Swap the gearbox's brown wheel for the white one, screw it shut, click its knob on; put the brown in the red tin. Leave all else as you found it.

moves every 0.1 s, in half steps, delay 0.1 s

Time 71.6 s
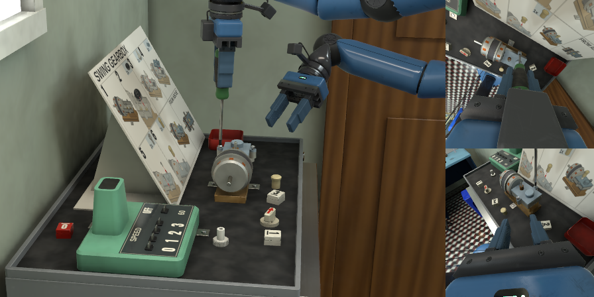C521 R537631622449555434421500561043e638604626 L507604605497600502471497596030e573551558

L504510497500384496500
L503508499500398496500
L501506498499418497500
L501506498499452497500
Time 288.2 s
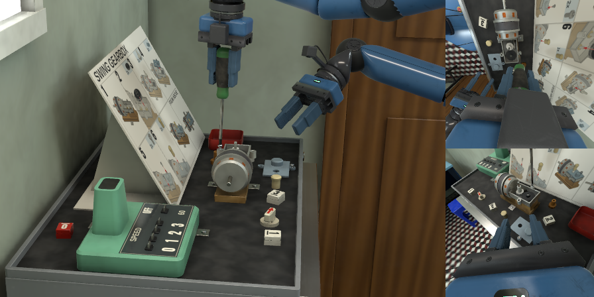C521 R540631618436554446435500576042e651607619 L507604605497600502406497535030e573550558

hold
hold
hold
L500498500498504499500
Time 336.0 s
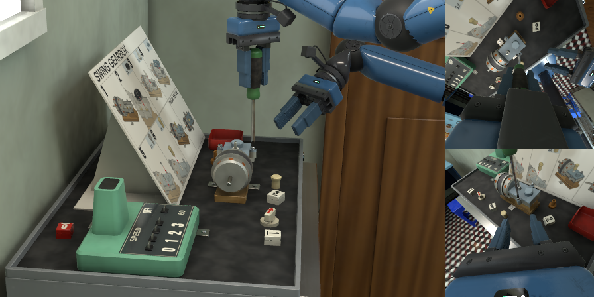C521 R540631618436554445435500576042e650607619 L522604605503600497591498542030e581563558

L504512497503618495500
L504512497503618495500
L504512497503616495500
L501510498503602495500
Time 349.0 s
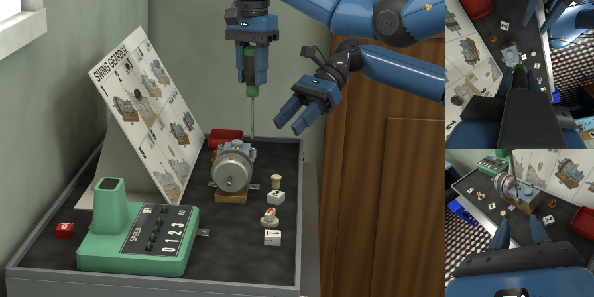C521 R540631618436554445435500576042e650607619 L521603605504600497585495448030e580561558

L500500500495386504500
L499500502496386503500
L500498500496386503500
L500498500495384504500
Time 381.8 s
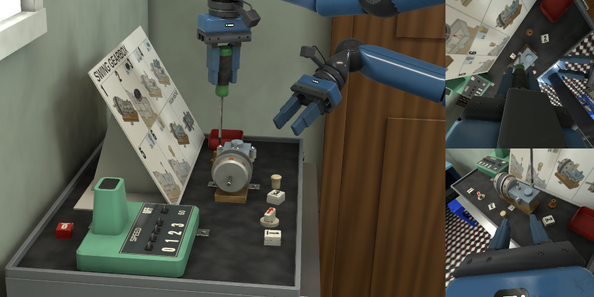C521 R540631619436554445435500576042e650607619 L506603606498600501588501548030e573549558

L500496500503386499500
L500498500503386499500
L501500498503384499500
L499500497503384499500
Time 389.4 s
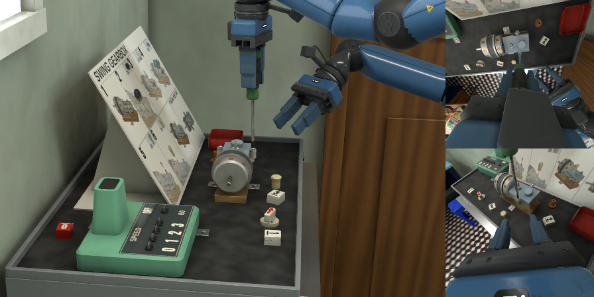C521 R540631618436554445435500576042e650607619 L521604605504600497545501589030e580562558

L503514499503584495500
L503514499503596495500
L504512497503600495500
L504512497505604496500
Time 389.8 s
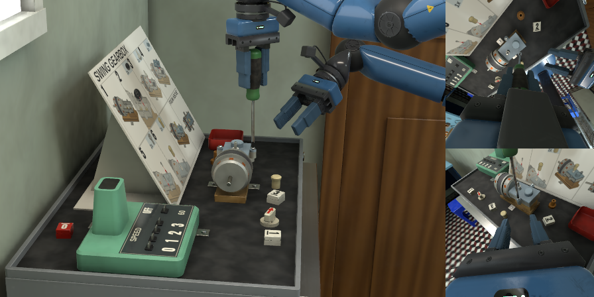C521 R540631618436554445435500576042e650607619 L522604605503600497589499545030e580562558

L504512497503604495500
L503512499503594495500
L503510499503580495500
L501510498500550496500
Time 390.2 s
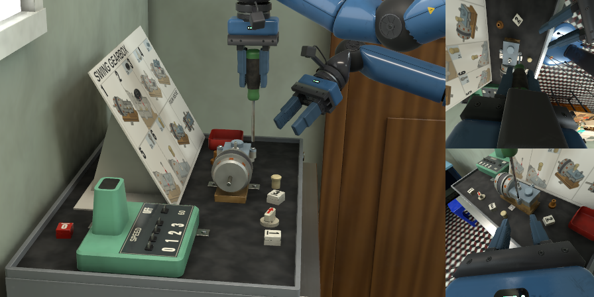C521 R540631618436554445435500576042e650607619 L522604605503600497598497479030e581563558

L501510498500522496500
L503510499499512497500
hold
hold
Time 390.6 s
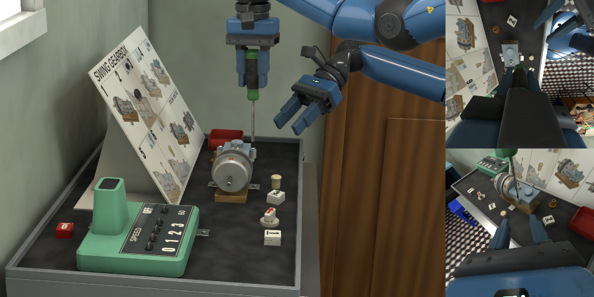C521 R540631619436554445435500576042e650607619 L522604605503600497594496467031e580563558

R499494506501496503500 L503510499499504497500
R497486514504490506503 L503508499499500497500
R495476527506482510500 L500504500499492497500
R496464538508474515506 L500500500499484497500
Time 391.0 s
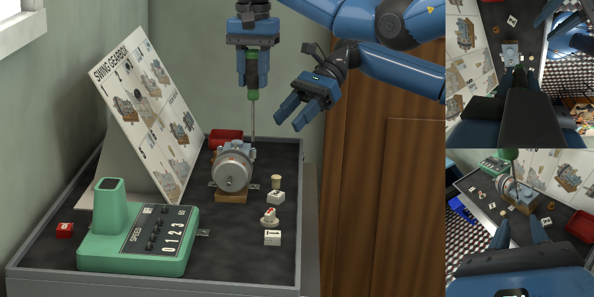C521 R540629621437553443431496572042e649607620 L522604605503600497595496468030e580563558

R495452549510466521500 L500494500498484499500
R494446555511460523500 L502488501500490500500
R497446555508462524500 L502482501500496500500
R499452547506466523503 L500482500500498500500
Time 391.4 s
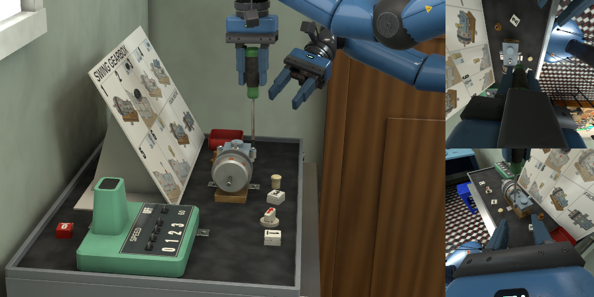C521 R538618632446548431416479551048e638604629 L522603605504600497597495478030e580562558

R499464533504476518500 L502488501503496499500
R499478520504486511500 L504496505508490497500
R500490509 L506504510517482493500
L508510515527474491500
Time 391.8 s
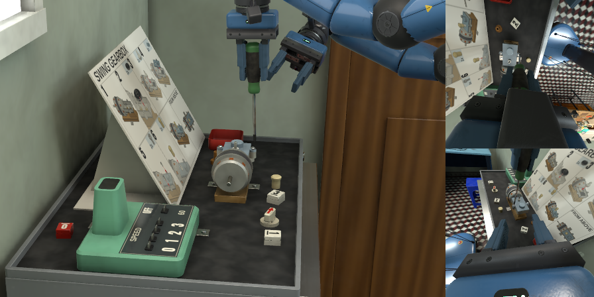C521 R538611639452544424413467536051e630599637 L522601607506600502598495483030e580562558

R501500498500500500500 L510516521533466488500
L511520526538462483500
L513522527538460479500
L512524529538458474500
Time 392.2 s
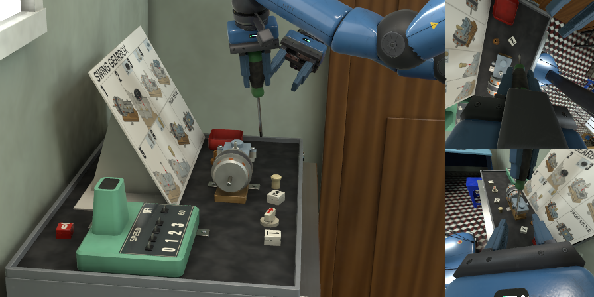C521 R538611639452544424413467536051e630599637 L524605611513595529599485507030e580569551

L512522529540460471500
L513520527540462466500
L511520526539464464500
L511520526537466463500
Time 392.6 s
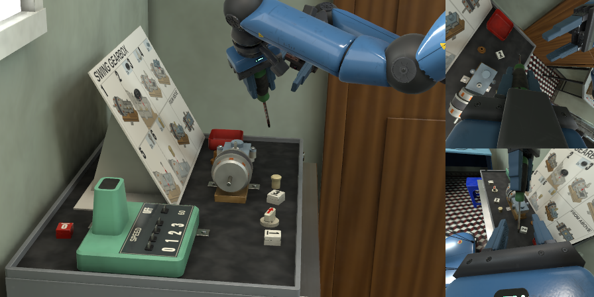C521 R538611639452544424413467536051e630599637 L527610618520578560586457527030e583577544

L511518526536470460500
L512518524535472457500
R500500500 L511518522533476456500
L510516521530480459500
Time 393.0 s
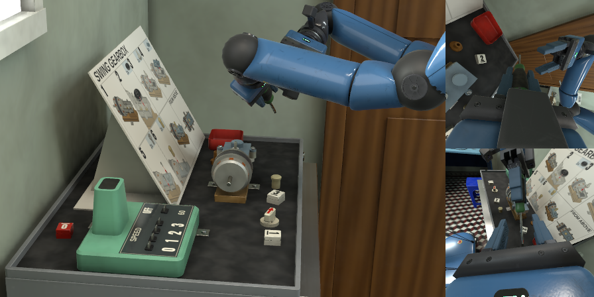C521 R538611639452545424413467536051e630599637 L530615623524551582560425528030e586582538

L506510514523486469500
L504506506514492480500
L501502503507496490500
L502500501
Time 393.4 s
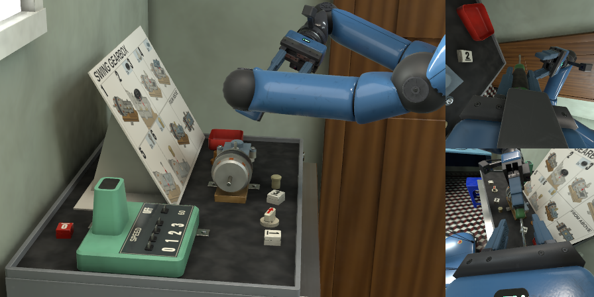C521 R538611639452545424413467536051e630599637 L531617626525533591541411521030e586583537

hold
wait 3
R498502495
R495506488
R491510482
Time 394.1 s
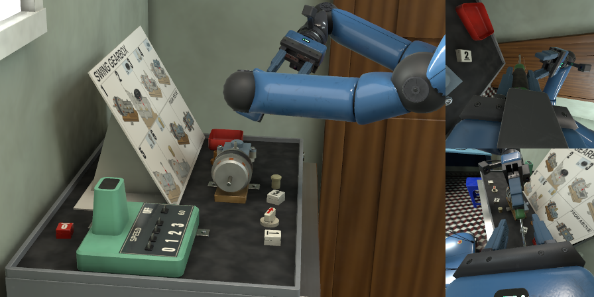C521 R538611638452544424413467536051e630599637 L531617626525532591540411521030e586583537

R487512478
R484514474
R482514473
R484514474
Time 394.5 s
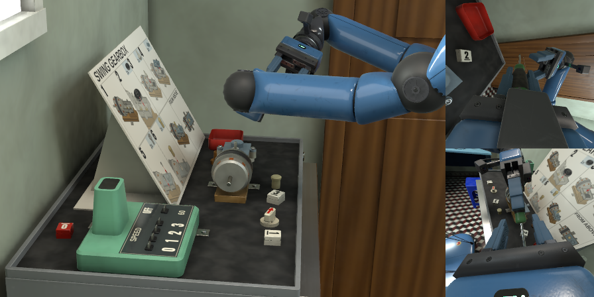C521 R535614634452544424413467536051e630599635 L531617626525532591540411521030e586583537

R487512478
R490508484
R494504490
R497502496
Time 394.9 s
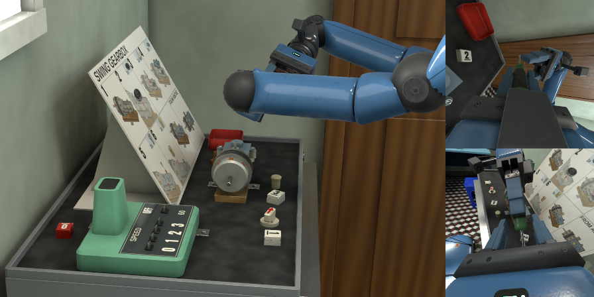C521 R532617629452544424413467536051e629599634 L531617626525532591540411521030e586583537

hold
hold
R502498501501498498460
R502498501501498498460
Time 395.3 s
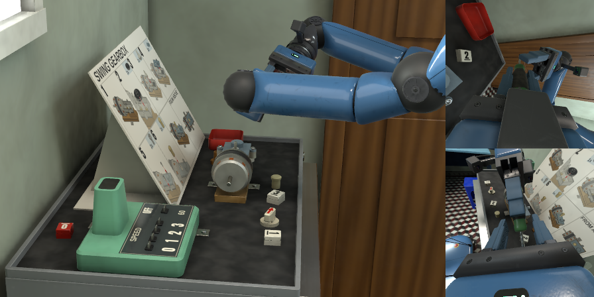C521 R531617628452544424413467536051e629599633 L531617626525532591540411521030e586583537

R500500500500500500460
R501500498
R501500498500500500463
hold
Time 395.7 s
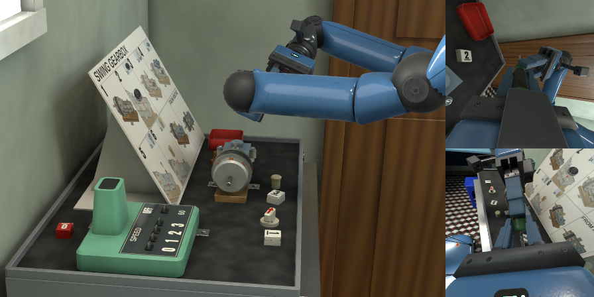C521 R531617628453545424412468535027e628599634 L531617626525532591540411521030e586583537

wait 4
L502498501502500501522
hold
hold
hold
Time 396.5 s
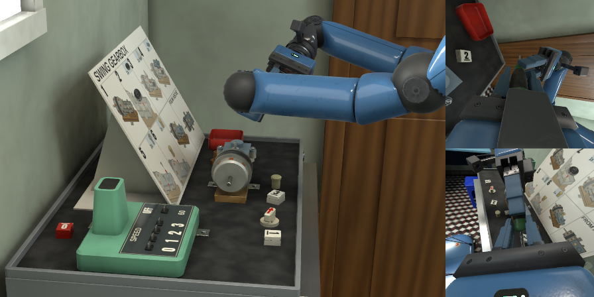C521 R531618628453545424412468535027e628599634 L531617626525532591540411520046e586583537

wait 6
L501498498
hold
hold
hold
L498496490
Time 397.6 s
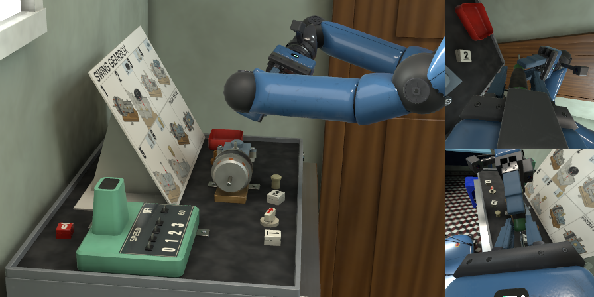C521 R531618628453545424412468535027e628599634 L531617626525532591540411520052e586583537

L495492479
L490486461
L486480444498500499500
L482474430496498498500
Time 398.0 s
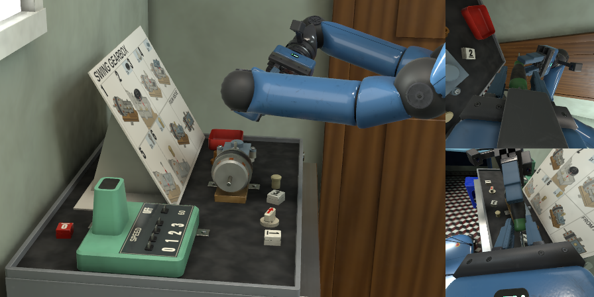C521 R531618628453545424412468535027e628599634 L529615622525532591541411520052e587585534

L479470427495494497500
L477466426491488495500
R502500501 L474464424485482490500
R504512500502498496500 L472462423480474486500
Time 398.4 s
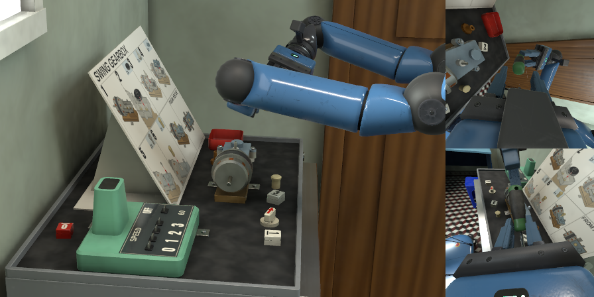C521 R531618628453545424412468535027e628599634 L524607603519537591536411529052e588588526

R509528500505492489500 L470462422479468485500
R514554498512486477500 L467466420479464485500
R519580498517480466500 L466472417479460485500
R520590501518478464500 L465478415479458485500
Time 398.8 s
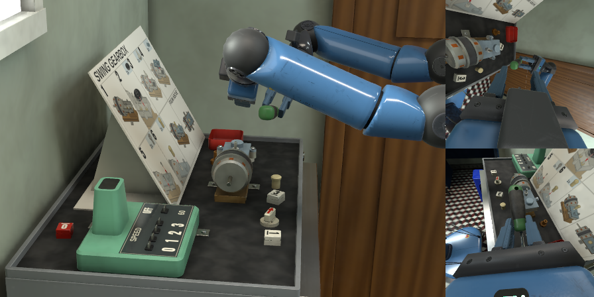C521 R534627628466555424406478526027e625598635 L517600585501551586515415550052e591591520

R521586502519480467500 L462484411481456484500
R517570502517484475500 L463490414484456487500
R513554502512490481500 L469494419486458488500
R508538502507496490500 L478496437490468493500
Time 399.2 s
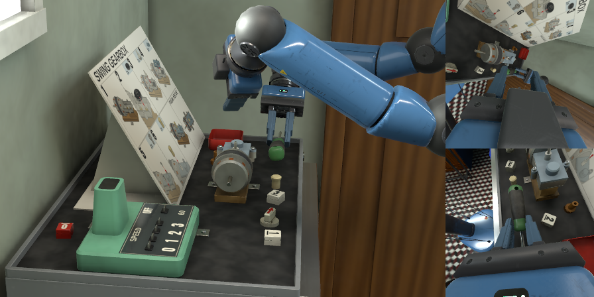C521 R537645628490569428401497511027e616592637 L508597566480563575486422562052e592593514

R504526500 L486498461494480495500
R500516500 L495498484496490498500
R499510502500500500500
L500500500500500500500
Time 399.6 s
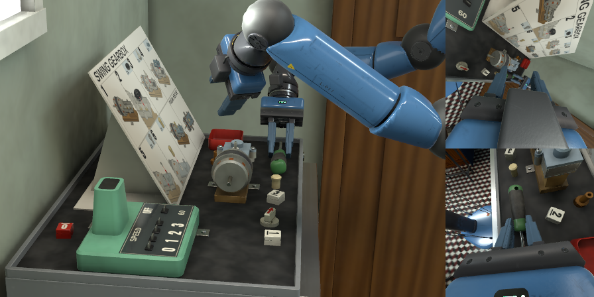C521 R538650628493571430400500510027e613591637 L506596558472567569475426562052e593594512

R499504502500500500522
hold
hold
hold
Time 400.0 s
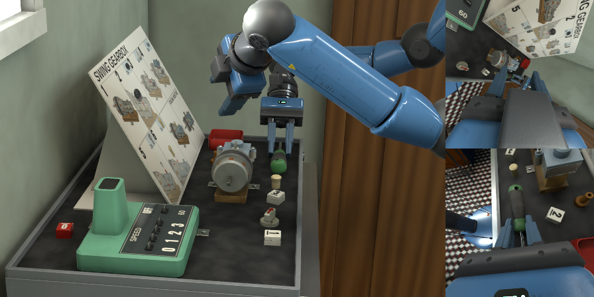C521 R538650628493570429400500509027e612590637 L506596558472567569475426562052e593594512

hold
hold
R503498499
hold
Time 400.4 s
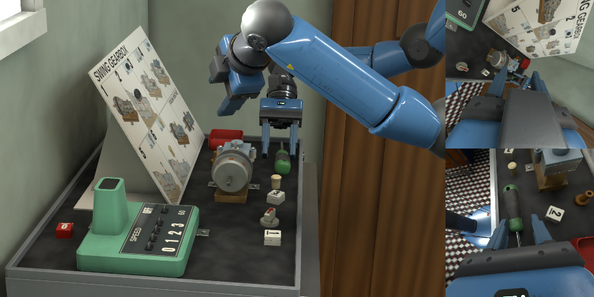C521 R538651629493571430400500510049e612590637 L506596558472567569475426562052e593594512

hold
hold
hold
hold
R501496503
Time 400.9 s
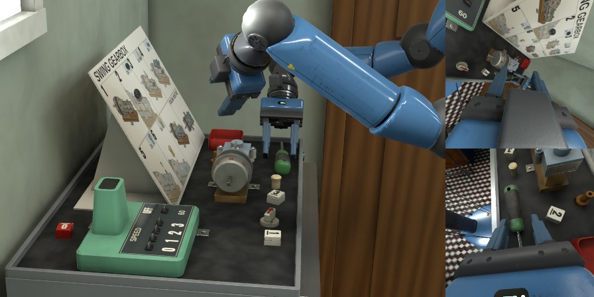C521 R538651628493571430400500510049e613590637 L506596558472567569476426562052e593594512

R501490507
R503484515
R503478520
R504474513503506499500
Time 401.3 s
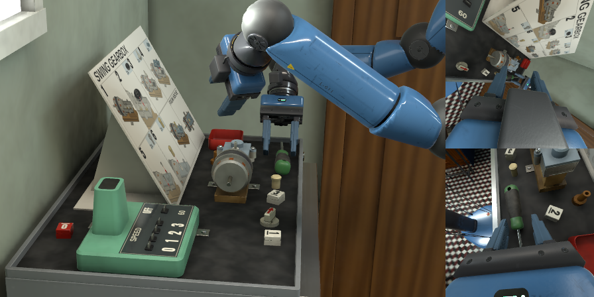C521 R538649630493571430400500510049e613590638 L506596558472567569475426562052e593594512

R505474503503512499497
R508476479504522497500
R511478456505530498500
R514480433505540498500
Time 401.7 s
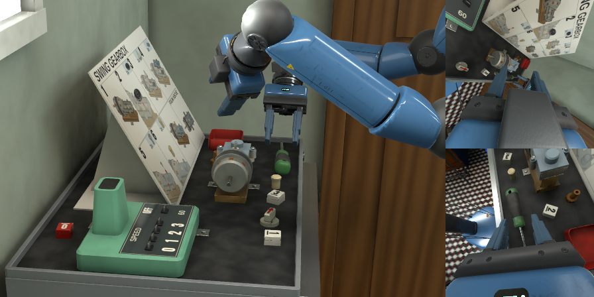C521 R539643631487573432402501520049e619594635 L506596558472567569475426562052e593594512

R516480416504546497500
R517482414503548499500
R515484422502544501496
R511488443499532502500
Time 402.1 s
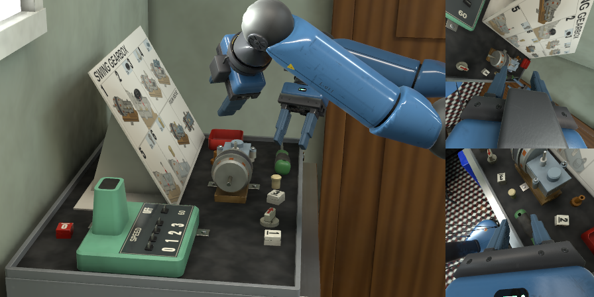C521 R543639614467576443414501551046e637604623 L506596558472567569475426562052e593594512

R506492465497520501500
R503496486497510501500
hold
L499500502
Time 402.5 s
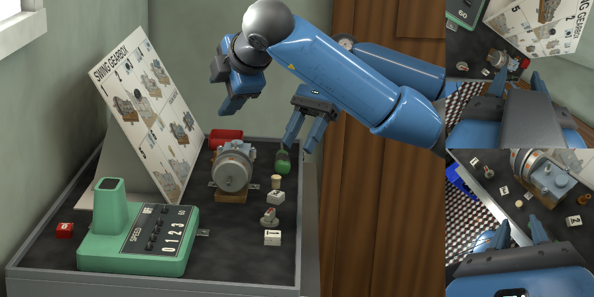C521 R544637605457575450424500565042e647607618 L506596558472567569476426562052e593594512

hold
hold
hold
R496504494
R490508488
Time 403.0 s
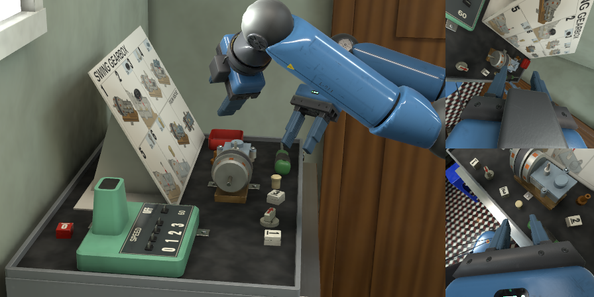C521 R544637605457575449424500565042e647607618 L506596558472567569475426562052e593593512

R483516480
R476522472
R471526465502500501500
R469528464
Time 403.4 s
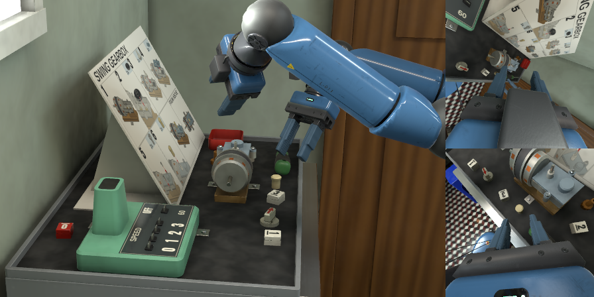C521 R541640602457575449424501565042e644606618 L506596558472567569475426562052e593593512

R472528468
R478524473
R485520481
R488516487
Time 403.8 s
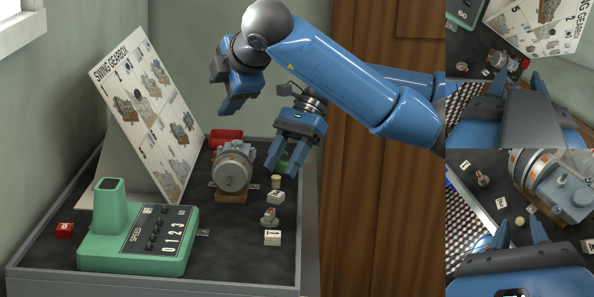C521 R534647594457575450424500565042e639605616 L506596558472567569475426562052e593593512

R493512492
R496506494
R499502497
hold
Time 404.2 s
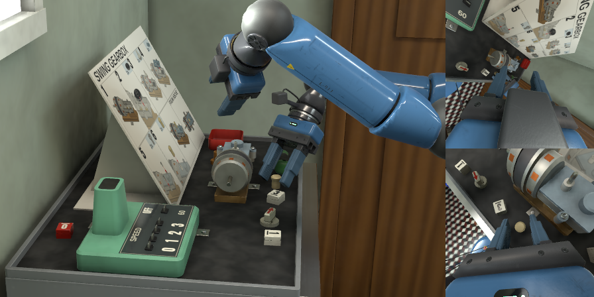C521 R532650591457575450424500565042e638605616 L506596558472567569475426562052e593593512

hold
R500498500500500500460
R500500500500500500460
R500500500500500500460
hold
R502498501500500500468
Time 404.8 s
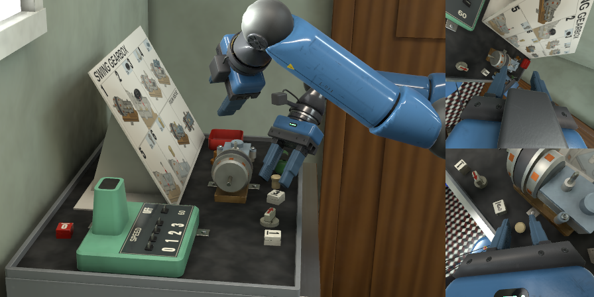C521 R532650591457575450424500565032e637605616 L506596558472567569475426562052e593593512

hold
hold
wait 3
R501496498
R500492500
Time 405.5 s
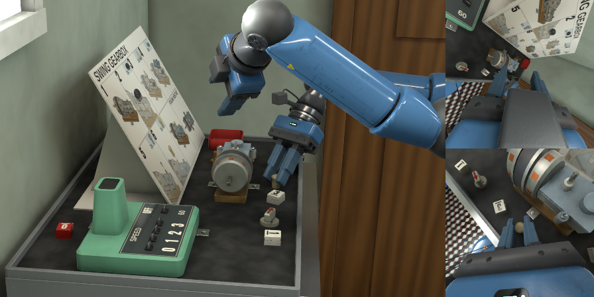C521 R532650592457575450424500565020e638605616 L506596558472567569475426562052e593593512

R500484500
R500476500
R496470500500498500500
R490464502500496500500
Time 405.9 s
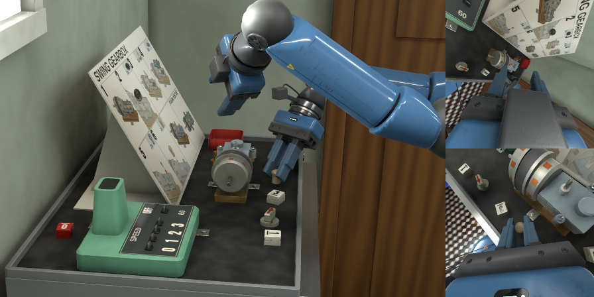C521 R532647591457575450424500565020e638605616 L506596558472567569475426562052e593593512

R482456504500494500500
R475454505501490498500
R470450507501488498500
R467452508500488500500
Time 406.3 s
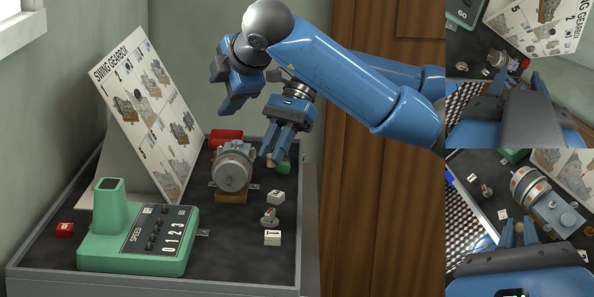C521 R529638592460575448421500561020e631603617 L506596558472567569476426562052e593593512

R465456507500488500500
R467462508500488500500
R468470506500488500500
R468478506500488500500
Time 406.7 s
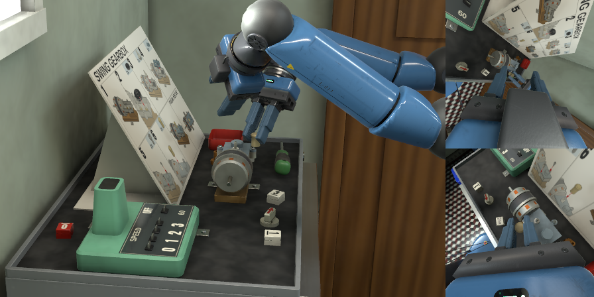C521 R521628594465576445415500553020e620598619 L506596558472567569475426562052e593593512

R470484507500490500500
R474490507499492502500
R481494506499494502500
R487496503500496500500
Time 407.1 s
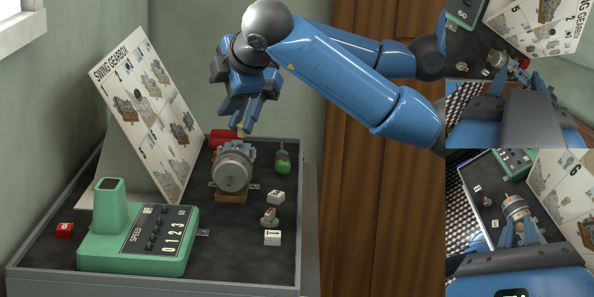C521 R515624595469575442412500547020e611592620 L506596558472567569475426562052e593593512

R493502501500496500500
R497506501
hold
R500502500
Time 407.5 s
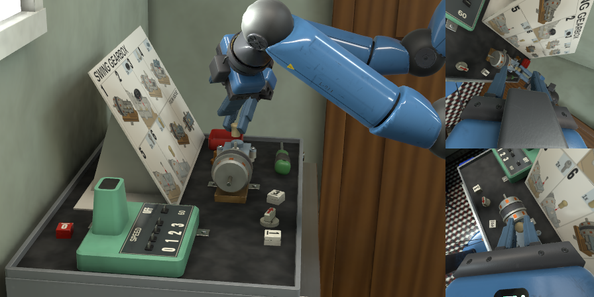C521 R512625596471575441410500544020e608590621 L506596558472567569475426562052e593593512

hold
hold
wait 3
R503502499
R502504501
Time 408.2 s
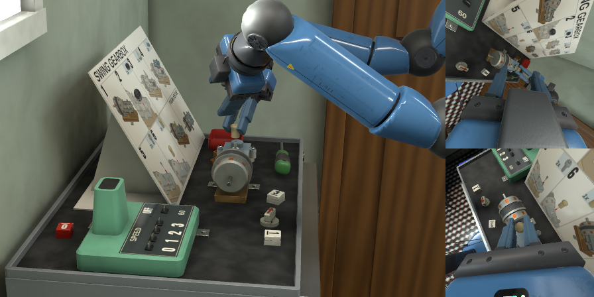C521 R512625596471575441410500544020e608590621 L506596558472567569475426562052e593593512

R500506500
R500506500
R500508500
R502510501
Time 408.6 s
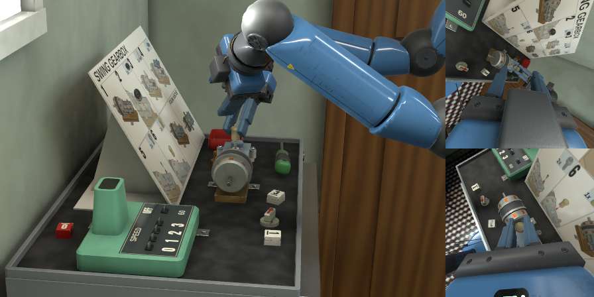C521 R512626596471575441410500544020e608590621 L506596558472567569475426562052e593593512

R502508501
R500506500
hold
hold
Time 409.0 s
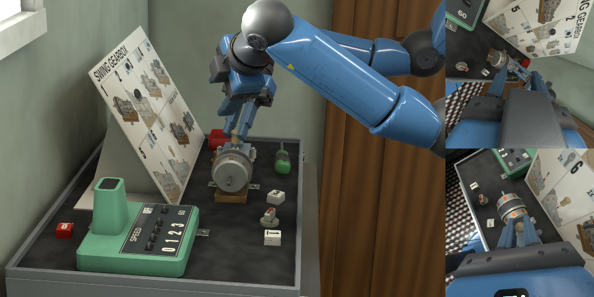C521 R512628596471575441410500544020e608590621 L506596558472567569475426562052e593593512

hold
R503502499
R503504499
R500506500
R500510500
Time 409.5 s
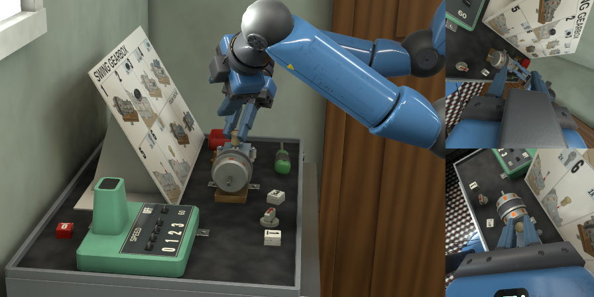C521 R512629596471575441410500544020e609591621 L506596558472567569475426562052e593593512

R500512500
R502514501
R502516501
R502518501
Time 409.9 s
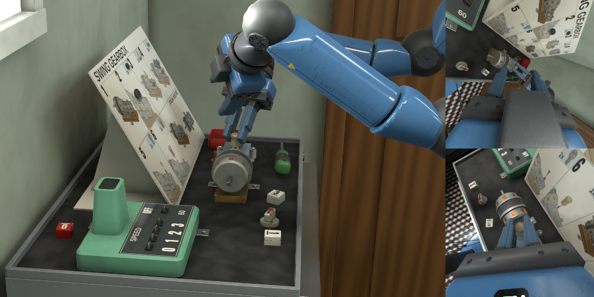C521 R512630596470575440410499544020e608590621 L506596558472567569476426562052e593593512

hold
hold
hold
R503514499
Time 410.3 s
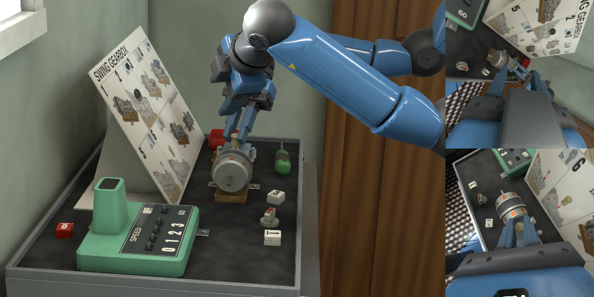C521 R512630596470574440410499544020e609590621 L506596558472567569476426562052e593593512

R503510499
R502504501
R502498501
R502494501
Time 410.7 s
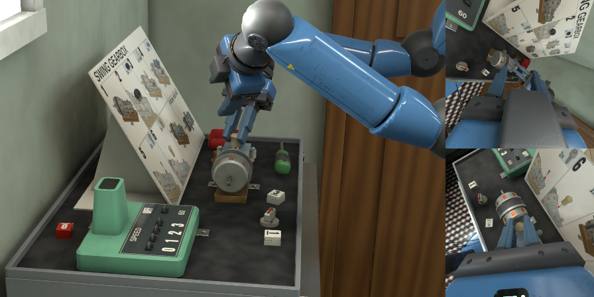C521 R512630596471575440410500544020e609591621 L506596558472567569475426562052e593594512

R503492499
hold
hold
hold
